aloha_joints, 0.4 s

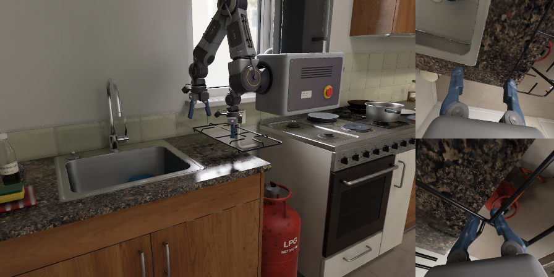R joints 109 -21 47 77 43 -28 -37, 360 56 231, 0 0 -100, 76 -65 0, 20. L joints 169 -1 -21 142 -5 -29 -18, 254 296 379, 0 0 -100, 0 -100 0, 72. Torso joints 599. Base. Camera -792 843 616, 84 -47 -28, -49 -87 -2
[2.956, -0.017, -0.374, 2.475, -0.094, -0.498, -0.321, 1.00, 1.900, -0.371, 0.816, 1.337, 0.755, -0.483, -0.646, 0.28, 0.599, 0.000, 0.000, 0.000]

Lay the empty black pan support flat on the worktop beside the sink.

[2.956, -0.017, -0.371, 2.477, -0.095, -0.496, -0.317, 1.00, 1.907, -0.366, 0.820, 1.346, 0.757, -0.484, -0.645, 0.01, 0.599, 0.004, 0.092, 0.000]
